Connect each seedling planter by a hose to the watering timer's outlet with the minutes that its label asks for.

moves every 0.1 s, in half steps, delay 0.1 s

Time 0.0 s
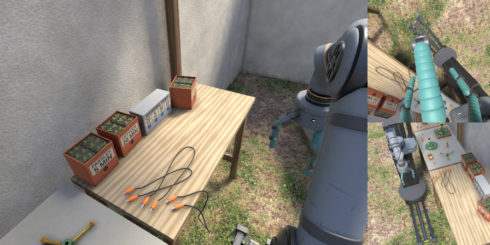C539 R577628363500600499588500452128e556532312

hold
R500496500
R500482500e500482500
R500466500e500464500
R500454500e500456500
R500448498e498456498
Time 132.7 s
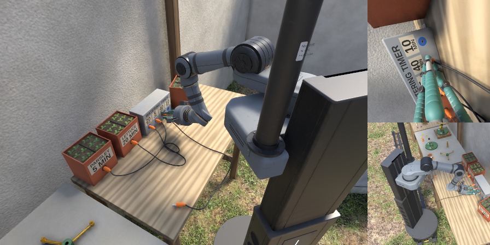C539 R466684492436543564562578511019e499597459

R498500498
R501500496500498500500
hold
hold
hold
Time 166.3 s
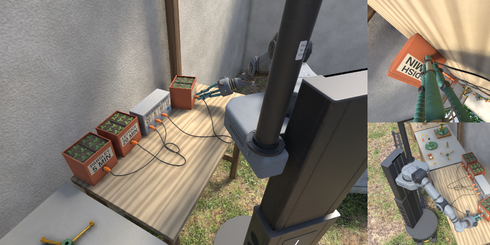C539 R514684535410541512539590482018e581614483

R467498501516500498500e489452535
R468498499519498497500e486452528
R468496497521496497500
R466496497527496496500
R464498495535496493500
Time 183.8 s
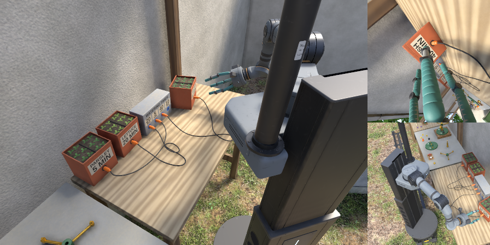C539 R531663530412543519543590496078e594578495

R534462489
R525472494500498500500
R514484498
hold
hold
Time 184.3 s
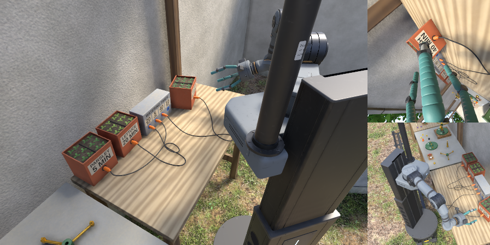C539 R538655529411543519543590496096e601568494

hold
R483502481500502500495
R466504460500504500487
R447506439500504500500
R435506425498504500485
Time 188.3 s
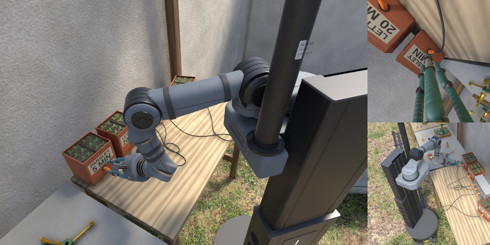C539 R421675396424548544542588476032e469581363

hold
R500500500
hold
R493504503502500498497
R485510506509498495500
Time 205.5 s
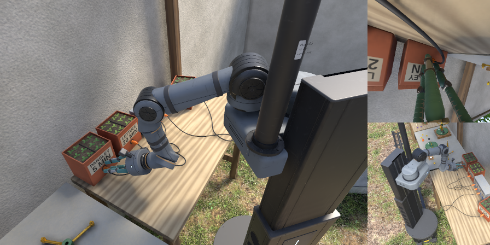C539 R413684402412542522522578441026e470594386

R538458488
R540454480500500500530
R538452476
R535452473500500500533
R535452473
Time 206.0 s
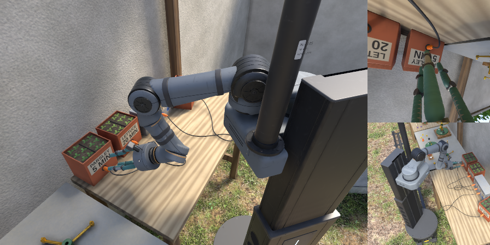C539 R423673398413543522523577441047e469585384

R537452473500500502531
R536452475
R534454475502502502522
R530462478
R523470481
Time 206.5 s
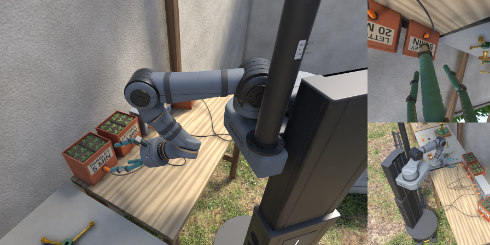C539 R433659391413543523523577441096e469576378

R512484490
hold
hold
hold
hold
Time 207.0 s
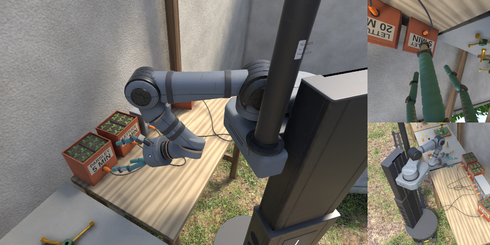C539 R435656389412542523522578441096e471573376

hold
hold
hold
hold
hold
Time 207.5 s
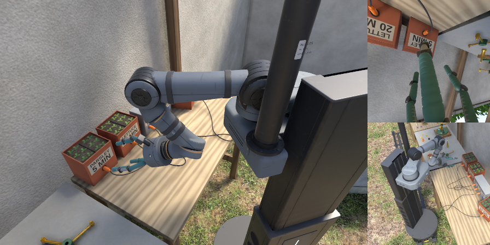C539 R435656389412542523522578441096e471573376

hold
hold
hold
hold
hold
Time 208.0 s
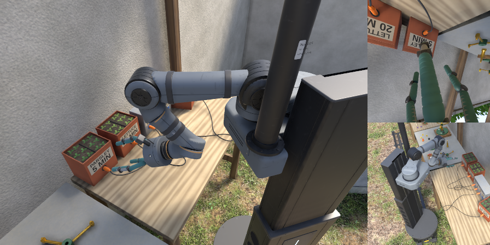C539 R435656389412542523522578441096e471573376

hold
hold
hold
hold
hold
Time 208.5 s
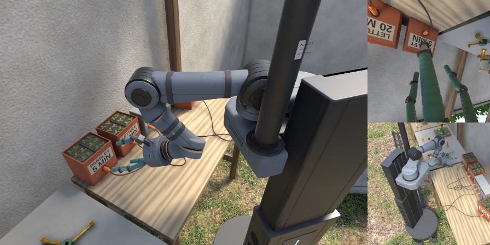C539 R435656389412542523522578441096e471573376

done
